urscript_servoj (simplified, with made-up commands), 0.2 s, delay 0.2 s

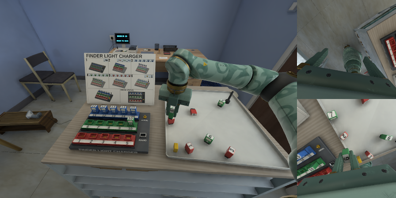R joints 95 55 -78 116 -130 122 61, 448 -245 125, 0 0 -100, -66 -75 0, 19. L joints -10 108 37 119 153 -118 99, 380 377 231, 0 0 -100, 34 -94 -1, 110. Torso joints 282. Base. Head -21 39. Camera 169 -31 469, 73 -28 -62, -36 -93 0
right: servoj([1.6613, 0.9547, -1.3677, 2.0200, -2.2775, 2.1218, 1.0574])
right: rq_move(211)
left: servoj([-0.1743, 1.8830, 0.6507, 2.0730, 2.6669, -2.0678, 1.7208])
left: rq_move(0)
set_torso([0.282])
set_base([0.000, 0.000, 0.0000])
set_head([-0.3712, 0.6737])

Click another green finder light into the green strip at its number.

right: servoj([1.7905, 0.6771, -1.4724, 1.8262, -2.1918, 2.0631, 0.4283])
right: rq_move(254)
left: servoj([-0.1742, 1.8815, 0.6507, 2.0724, 2.6672, -2.0679, 1.7199])
set_base([0.000, 0.000, 0.0002])
